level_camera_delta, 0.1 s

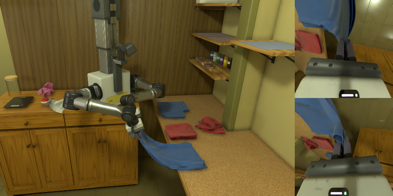R -36 708 1093, 33 93 15, -92 35 -14, 5. L -54 708 1219, 36 92 -18, -93 36 -3, 5. Base. Camera 891, 1 39 92, 100 -2 0

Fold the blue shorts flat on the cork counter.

R519476502500500502497 L520476502500500501495 B500500500
